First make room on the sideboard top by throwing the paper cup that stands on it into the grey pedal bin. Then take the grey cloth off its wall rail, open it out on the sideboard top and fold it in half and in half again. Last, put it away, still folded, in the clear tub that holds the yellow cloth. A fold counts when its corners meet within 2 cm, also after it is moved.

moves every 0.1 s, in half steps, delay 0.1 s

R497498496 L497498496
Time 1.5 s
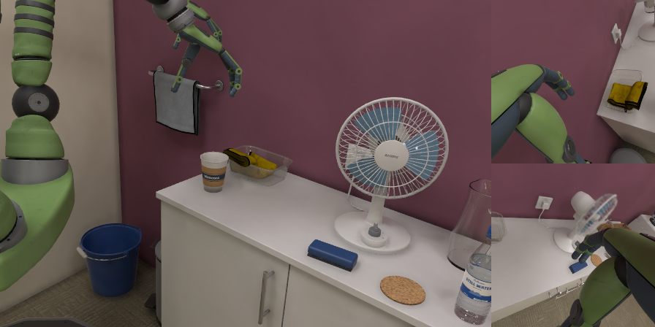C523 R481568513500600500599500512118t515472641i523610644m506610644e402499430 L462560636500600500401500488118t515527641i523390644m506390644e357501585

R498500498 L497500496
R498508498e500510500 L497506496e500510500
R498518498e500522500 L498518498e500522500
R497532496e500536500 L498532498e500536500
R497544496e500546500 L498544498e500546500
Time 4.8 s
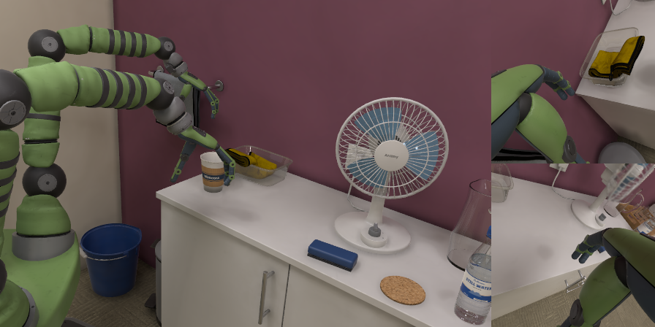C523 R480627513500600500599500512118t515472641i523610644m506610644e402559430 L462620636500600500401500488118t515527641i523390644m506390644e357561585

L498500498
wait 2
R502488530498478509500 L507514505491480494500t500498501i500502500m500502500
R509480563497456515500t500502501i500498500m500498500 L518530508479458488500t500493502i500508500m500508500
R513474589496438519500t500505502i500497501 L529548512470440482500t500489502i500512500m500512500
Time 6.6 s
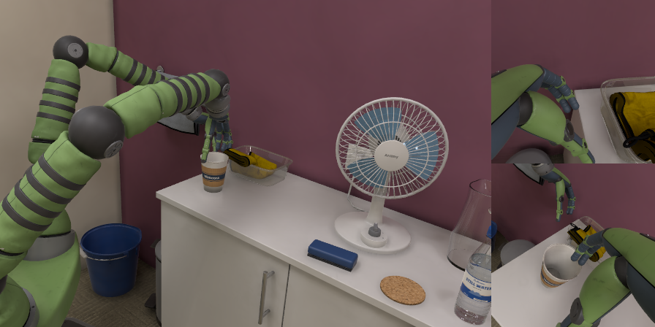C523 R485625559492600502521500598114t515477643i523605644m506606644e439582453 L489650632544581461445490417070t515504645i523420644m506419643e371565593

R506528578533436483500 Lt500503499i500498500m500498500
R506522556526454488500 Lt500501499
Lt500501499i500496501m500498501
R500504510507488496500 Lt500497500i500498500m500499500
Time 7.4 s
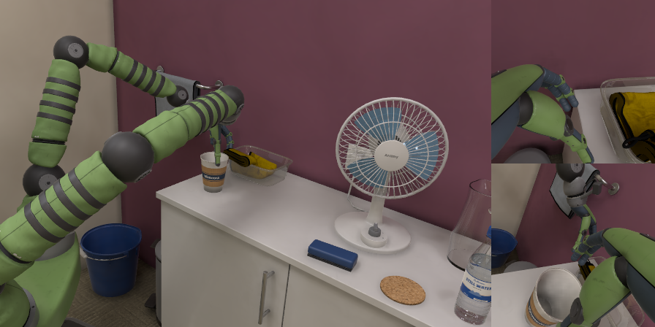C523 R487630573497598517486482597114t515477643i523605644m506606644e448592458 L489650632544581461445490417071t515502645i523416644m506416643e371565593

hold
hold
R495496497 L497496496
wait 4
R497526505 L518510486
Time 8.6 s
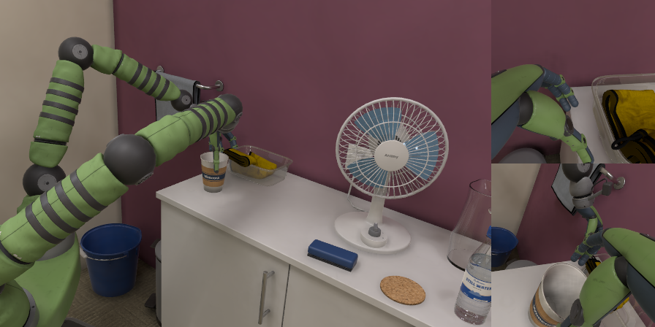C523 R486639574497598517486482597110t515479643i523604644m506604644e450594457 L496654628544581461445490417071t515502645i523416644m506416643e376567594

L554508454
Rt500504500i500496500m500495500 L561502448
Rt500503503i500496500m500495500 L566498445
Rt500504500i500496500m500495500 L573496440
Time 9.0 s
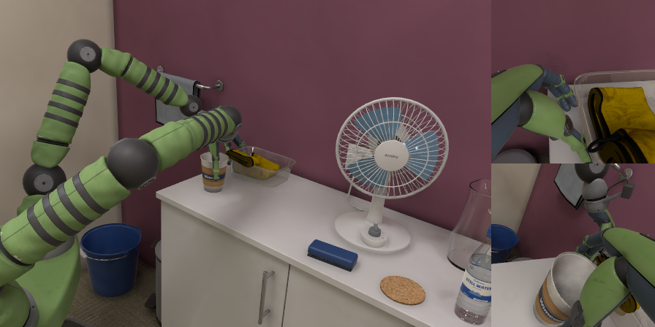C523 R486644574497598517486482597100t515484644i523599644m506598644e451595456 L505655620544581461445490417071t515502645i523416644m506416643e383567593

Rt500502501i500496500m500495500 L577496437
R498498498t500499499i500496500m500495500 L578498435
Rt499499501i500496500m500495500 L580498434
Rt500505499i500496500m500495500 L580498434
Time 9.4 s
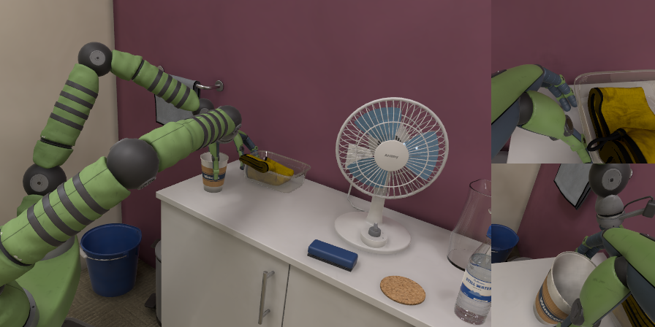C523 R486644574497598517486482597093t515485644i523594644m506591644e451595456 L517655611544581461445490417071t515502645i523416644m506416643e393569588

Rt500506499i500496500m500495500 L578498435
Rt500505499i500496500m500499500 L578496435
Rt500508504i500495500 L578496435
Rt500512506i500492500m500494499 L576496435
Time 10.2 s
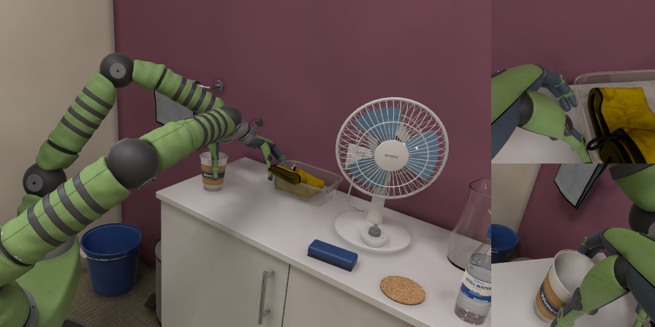C523 R486644574497598518486482597080t515494647i523589644m506588644e451595456 L539654593543581461445490417071t515502645i523416644m506416643e411573577

R498494498i500493500 L450448525
R494472501 L447452530
R491446504 L463468520
R489418506 L483486508
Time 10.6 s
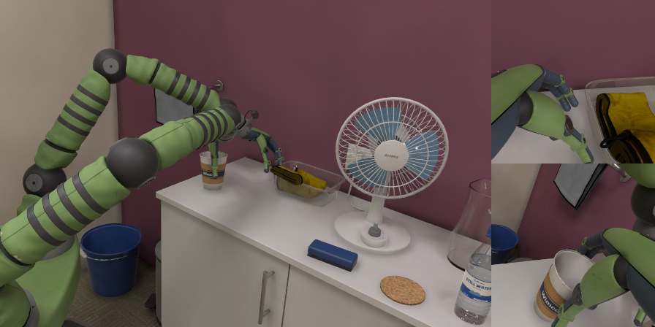C523 R486641575497598517486482597081t515493645i523589644m506588644e450594457 L533648597544581461445490417071t515502645i523416644m506416643e404570580

R487408507
R489426504
hold
hold
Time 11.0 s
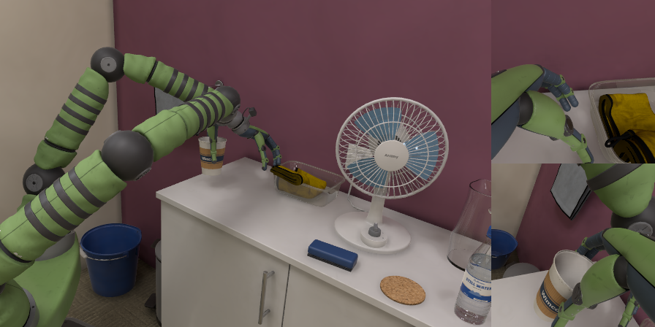C523 R484629576497598517486482597079t515494645i523588644m506587644e447592460 L532648598544581461445490417071t515502645i523416644m506416643e403570580

hold
hold
hold
L451494520
L405492544
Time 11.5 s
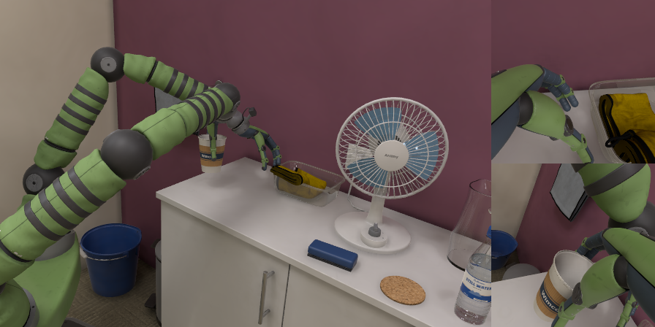C523 R484629576497598517486482597079t515494645i523588644m506587644e447592460 L532648598544581461445490417071t515502645i523416644m506416643e402569580

L364488565
L349488570
L344490574500500500500
L343492572
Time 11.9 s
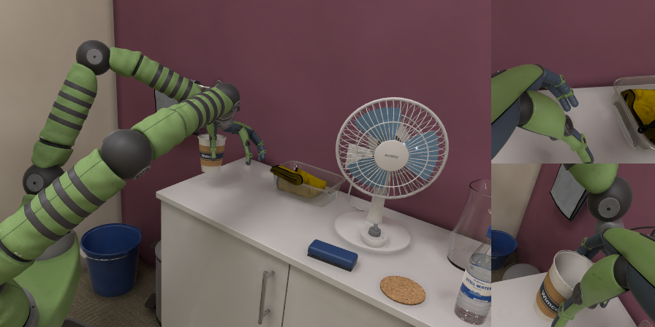C523 R484629576497598517486482597078t515494645i523588644m506587644e447592460 L513646607544581461445490417071t515502645i523416644m506416643e383565586

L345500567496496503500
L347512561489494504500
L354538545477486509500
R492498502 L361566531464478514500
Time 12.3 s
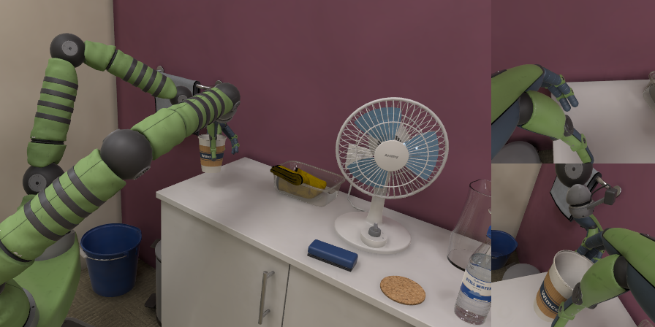C523 R484629576497598517486482597078t515494645i523588644m506587644e447592460 L489647618544580460447487416071t515502645i523416644m506416643e365563589

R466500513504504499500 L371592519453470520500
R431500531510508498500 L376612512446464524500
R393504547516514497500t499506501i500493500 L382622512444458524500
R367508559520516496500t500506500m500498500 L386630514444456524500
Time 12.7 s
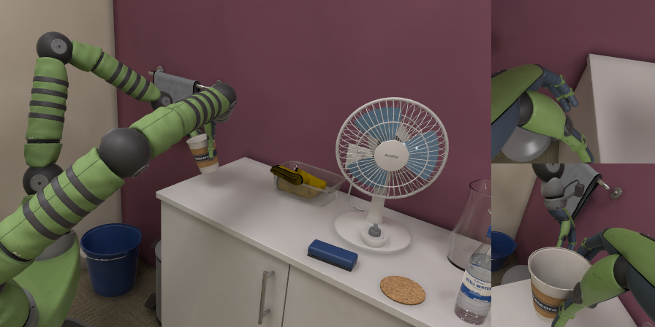C523 R479629579498598520488480597070t515498646i523583644m506583643e444588458 L469661621544573448463462415071t515502645i523416644m506416643e361563590

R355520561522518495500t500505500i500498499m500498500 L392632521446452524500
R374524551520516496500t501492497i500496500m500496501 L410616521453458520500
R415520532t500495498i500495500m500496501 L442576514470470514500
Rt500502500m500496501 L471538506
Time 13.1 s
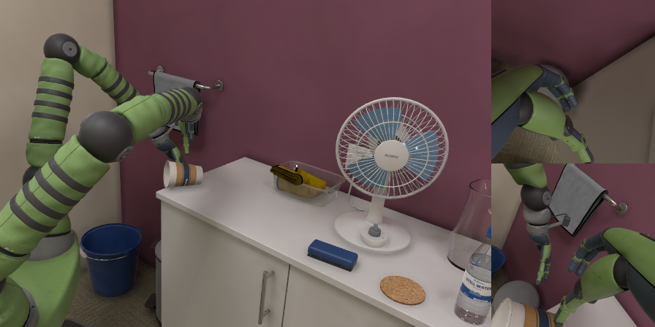C523 R459632589503595530496470595066t515498645i523579644m506580643e435579456 L453680624550562440489436424071t515502645i523416644m506416643e368565593

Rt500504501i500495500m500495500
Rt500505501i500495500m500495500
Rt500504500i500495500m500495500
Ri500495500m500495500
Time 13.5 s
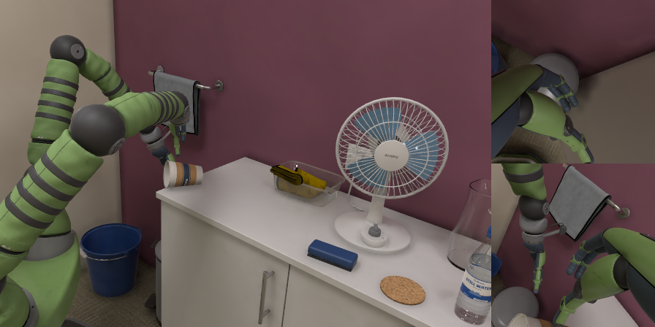C523 R456633590503595531497469595056t515502645i523572644m506574644e434579456 L451683624551561440494433426071t515502645i523416644m506416643e369565593

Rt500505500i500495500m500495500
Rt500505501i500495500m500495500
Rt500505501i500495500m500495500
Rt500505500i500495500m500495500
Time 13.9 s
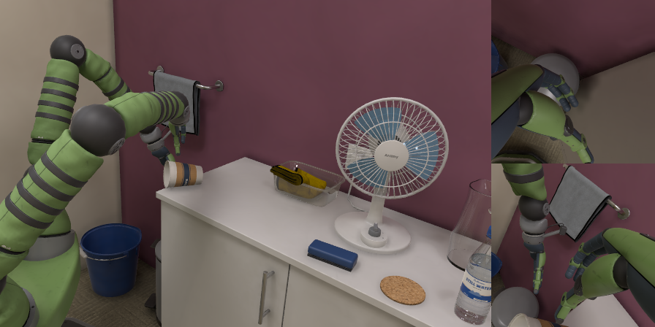C523 R455633590503595531497469595044t515508646i523566644m506567644e434579456 L451683624551562440494433426071t515502645i523416644m506416643e369565593

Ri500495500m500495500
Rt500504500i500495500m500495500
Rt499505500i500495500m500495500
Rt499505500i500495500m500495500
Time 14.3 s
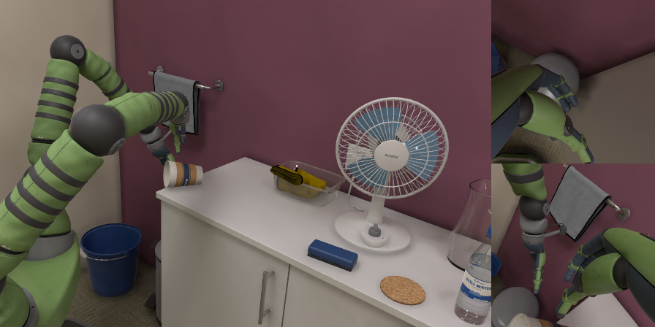C523 R456633590503595531497469595031t515514646i523559644m506561644e434579456 L451683624551562440494433426071t515502645i523416644m506416643e369565593

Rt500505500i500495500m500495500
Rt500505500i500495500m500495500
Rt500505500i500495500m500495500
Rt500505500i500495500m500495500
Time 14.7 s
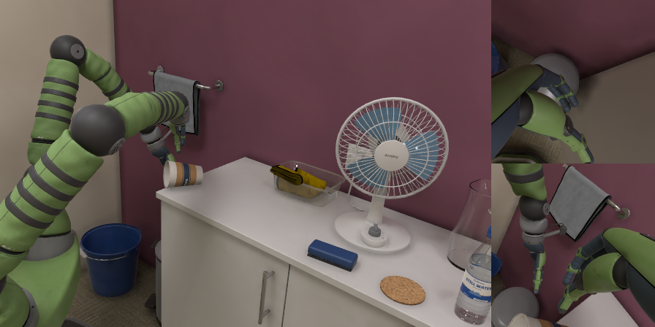C523 R456633590503595531497469595018t515521647i523553644m506554644e434579456 L451683624551562440494433426071t515502645i523416644m506416643e369565593

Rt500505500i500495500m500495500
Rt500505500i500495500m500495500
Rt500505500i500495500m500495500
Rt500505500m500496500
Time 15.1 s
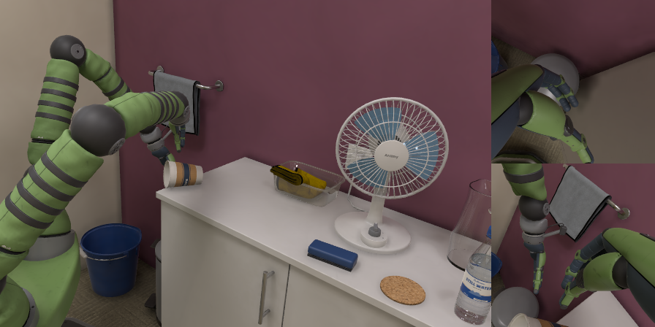C523 R456633590503595531497469595005t515527647i523547644m506548644e434579456 L451683624551562440494433426071t515502645i523416644m506416643e369565593

R501498496498498500500t500499500i500509500m500508500 L492508502496496501500
R506498489494490499500t500492500i500516500m500515500 L466546511486482509500
R514496479488482501500t500500499i500506500m500505500 L437592523473466518500
R519496472484474499500t500497500i500505500m500504500 L420626535464454524500
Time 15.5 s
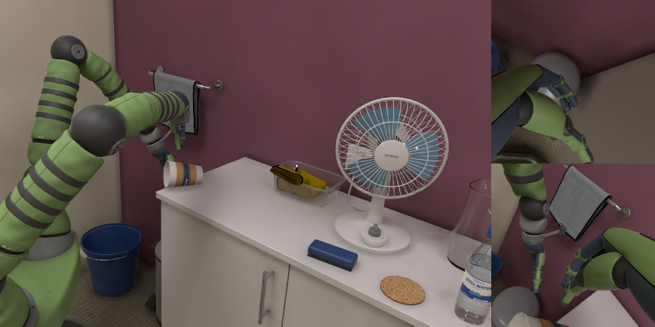C523 R456633589503595530495470595017t515525647i523556644m506557644e436580457 L449687625552560440498430429071t515502645i523416644m506416643e372566595

R522494467482472500500t500497500i500503500m500503500 L411642543462450524500
R522494467480470500500t500489500i500510500m500511500 L412648549464450524500
R522494467480470500500t500498500i500502500m500502500 L415650551470450521500
R522496467480470500500t500495500i500504500m500504500 L422652555474452520500
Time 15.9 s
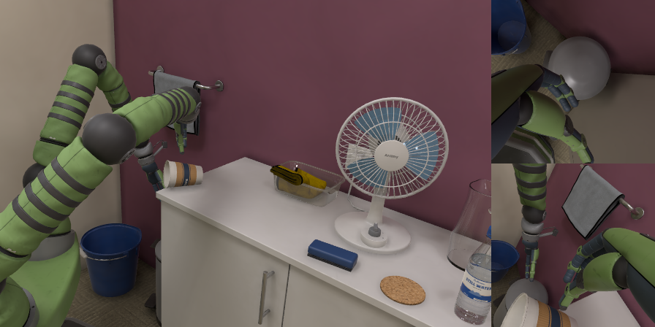C523 R459632584499598521481480596027t515520647i523562644m506563644e441585458 L437708632560556442524419447071t515502645i523416644m506416643e387577607

R520496469482472500500t500491500i500508500m500508500 L427652560479454519500
R514496477486480501500t500485499i500514500m500514500 L432652563485458515500
Rt500483498i500517500m500516500 L438652566488462513500
Rt500483498i500517500m500517500 L441652572494466509500
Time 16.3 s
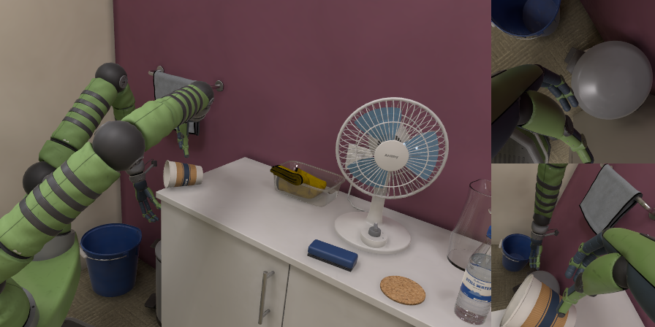C523 R462632579497599511468488594049t515509646i523573644m506573644e443589462 L426732642568555451543417465071t515502645i523416644m506416643e396595622

Rt500482497i500517500m500517500 L448652572497468507500
Rt500484500i500517499m500517499 L450650576501470504500
Rt501490501i500515500m500515500 L456640573502474502500
Rt501493500m500510500 L470600553
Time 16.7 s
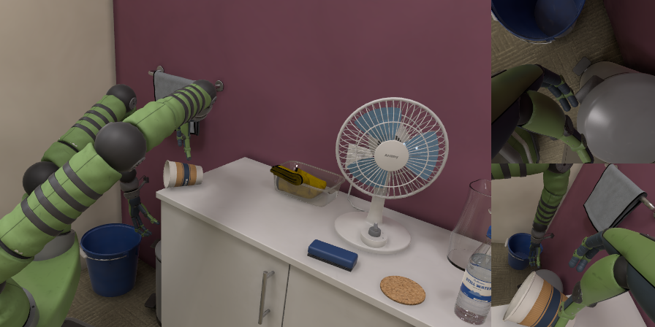C523 R462632579496599510467489594092t515489645i523596644m506595644e443589462 L419756655573557462551418475071t515502645i523416644m506416643e397617635

Rt500491497i500504500
L494520511
hold
Rt500499499
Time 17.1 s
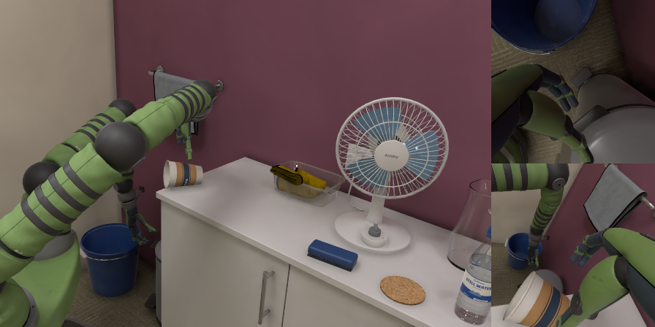C523 R462632579496599510467489594107t515480644i523602644m506602644e443589462 L416766660575557466552418477071t515502645i523416644m506416643e396624638

hold
hold
R495536497
R491572496
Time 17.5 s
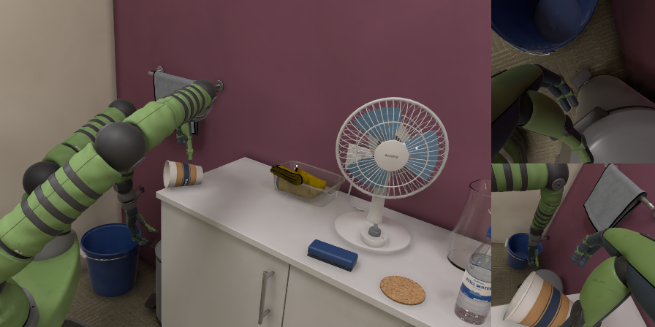C523 R462633579496599510467489594108t515479643i523602644m506603644e443589462 L416766660575557466552418477071t515502645i523416644m506416643e396624638

R491594494
R491592496
R493584495
R495576497
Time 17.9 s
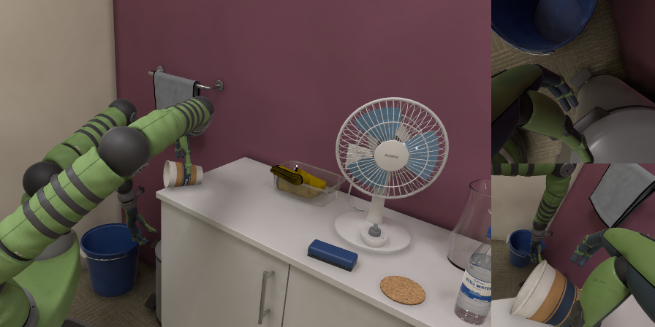C523 R461647579496599510467489594108t515479643i523602644m506603644e446591460 L416766660575557466552418477071t515502645i523416644m506416643e396624638

R497554496
hold
hold
Rt500503500i500497500m500498500
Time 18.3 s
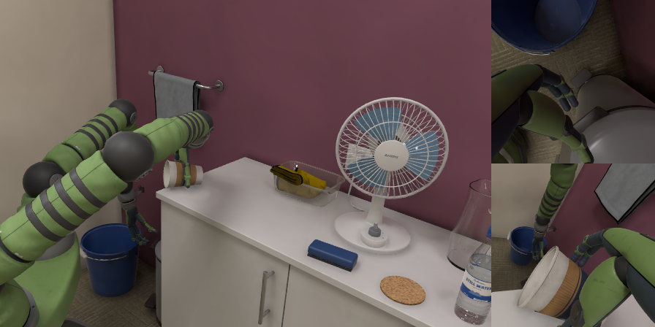C523 R461654579496599510467489594108t515479643i523602644m506603644e448593460 L416766660575557466552418477071t515502645i523416644m506416643e396624638

Rt500505500i500495500m500495500
Rt500505501i500495500
Rt499503502i500495500m500495500
Rt500504500i500495500m500495500
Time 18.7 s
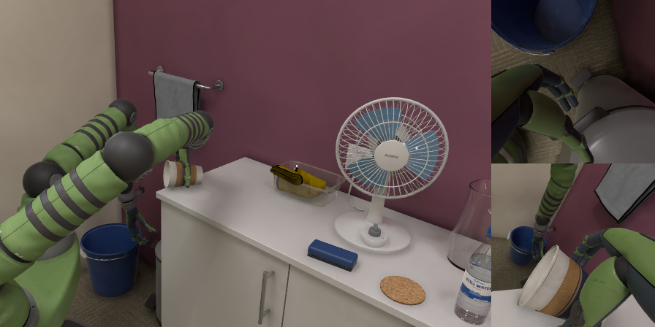C523 R461654579496599510467489594097t515485644i523596644m506597644e448593460 L416766660575557466552418477071t515502645i523416644m506416643e396624638

Rt500501501i500495500m500495500
Rt500500501i500495500m500495500
Rt500504499i500495500m500495500
Ri500495500m500495500
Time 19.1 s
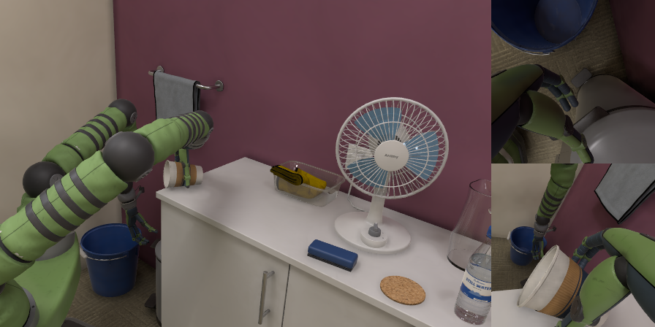C523 R461654579496599510467489594090t515485645i523590644m506591644e448593460 L416766660575557466552418477071t515502645i523416644m506416643e396624638

Rt500506498i500495500m500495500
Rt500500499i500499500m500495500
Rt500502501i500499500m500500499
Rt500508503i500495500m500499500
Rt500514504i499492499m500497499
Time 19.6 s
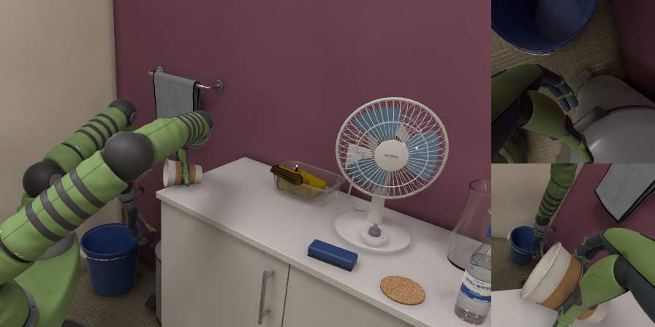C523 R461654579496599510467489594085t515488643i523589644m506587644e448593460 L416766660575557466552418477071t515502645i523416644m506416643e396624638

R498494498t500516504i499489499m500494499
R496472501i499488499
R493446504t501512503m500494499
R491424506
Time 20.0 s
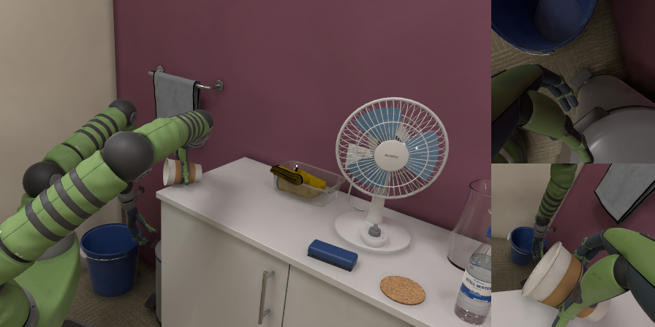C523 R461651579496599510467489594079t515493645i523588644m506586644e447592460 L416766660575557466552418477071t515502645i523416644m506416643e396624638

R489418504
R491438504
R494462501
hold
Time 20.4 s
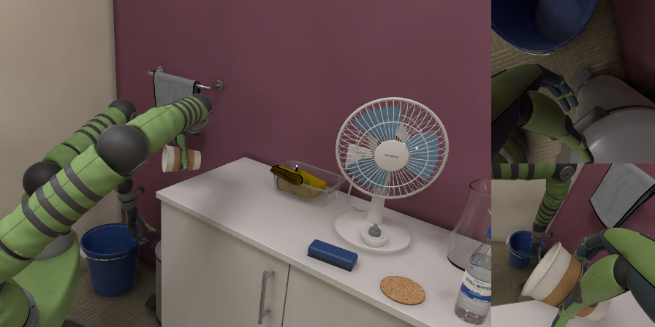C523 R460641580496599510467489594076t515495645i523586644m506585643e444590461 L416766660575557466552418477071t515502645i523416644m506416643e396624638

hold
R498496498
hold
R492498500
R468500513506506499500
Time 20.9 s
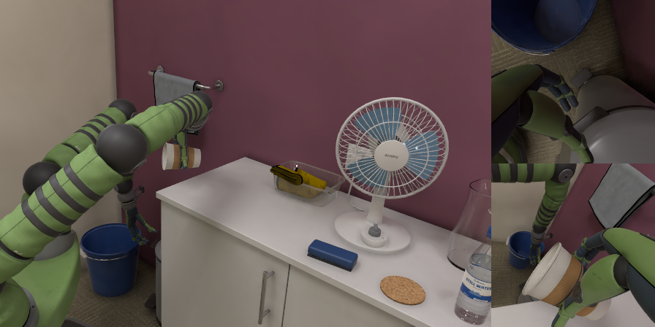C523 R460640580496599510467489594074t515496645i523585644m506584643e444589461 L416766660575557466552418477071t515502645i523416644m506416643e396624638

R439502529512514498500
R413506543518520496500
R404510549522522495500t500507501i500491499m500496500
R406524548523524495500
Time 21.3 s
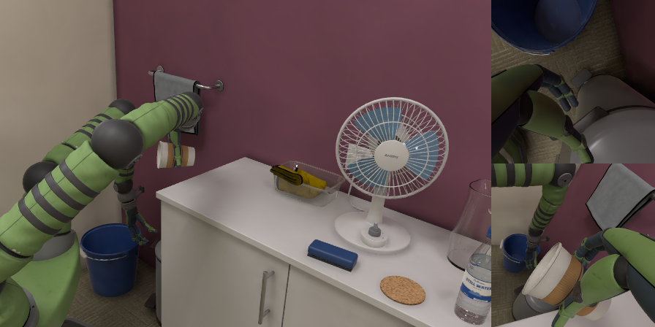C523 R451641585499599516473484595073t515496646i523585644m506584643e439584460 L416766660575557466552418477071t515502645i523416644m506416643e396624638

R410540548523526495500 L504500497
R417562544525528495500 L523516495
R425582540527528494500 L547532490
R436604536529530494500 L557524488
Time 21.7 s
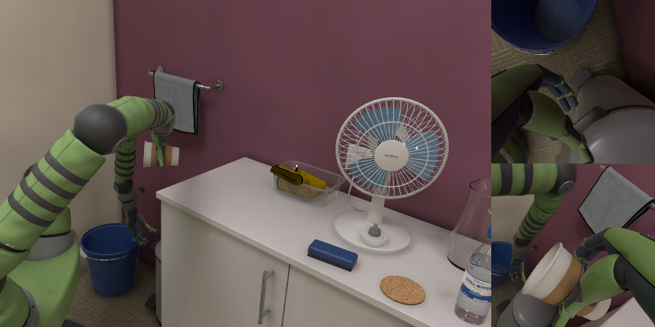C523 R438648594504596528486473595073t515496645i523584644m506583644e430578463 L417767660575557466552418477071t515502645i523416644m506416643e397626638

R445618532529530494500t500508501i499491499 L554500487
R456628526529530494500 L537466492e528472478
R468632523527528492500 L527438492
R481636518523526493500t500511503i499488499m500494500 L525412495502498500500
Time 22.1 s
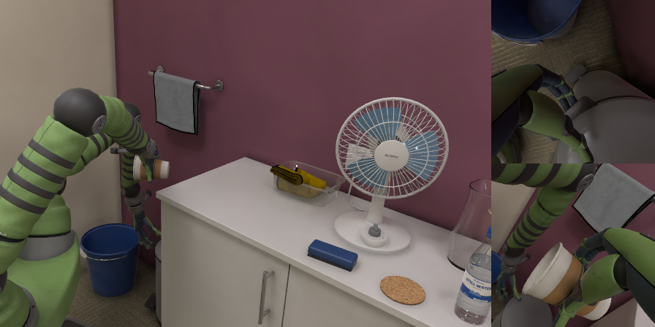C523 R430666600512591540500459591073t515495644i523584644m506583644e416575476 L425767658575557466552418477071t515502645i523416644m506416643e402624636

R492640518521522494500 L532392495502496500500
R497642517519520494500 L542376495500492500500i500501500
R501644516517520494500 L552366493500490500500m500501500
R504640520515518495500 L563362491500486500500i501503500
